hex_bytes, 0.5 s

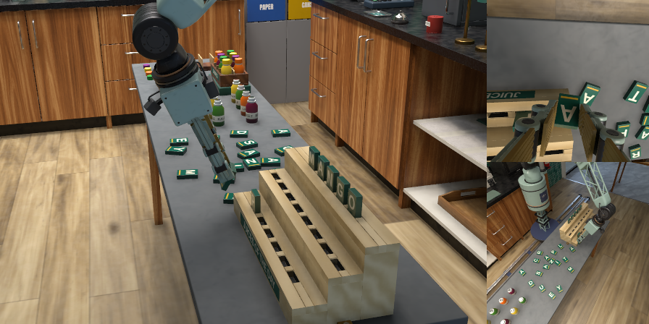R -55 518 1210, 33 91 23, -15 -19 97, 35. Camera 642, -1 39 92, 100 2 0

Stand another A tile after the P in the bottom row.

6A23BE78C8FC400677FFF
